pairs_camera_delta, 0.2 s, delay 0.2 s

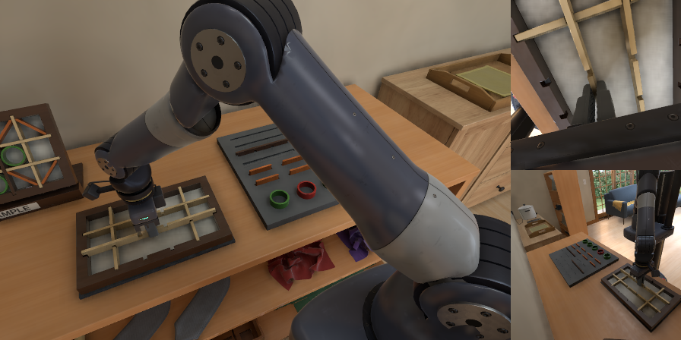R -235 135 680, 0 73 68, -40 -63 67, 6. Base. Camera 605, 0 -73 -68

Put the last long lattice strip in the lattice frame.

position x=+2 y=+4 z=+0 rotation rx=+0.0 ry=-0.1 rz=+0.1 grip=-6 | base forward=+0 left=+0 turn_left=+0.0
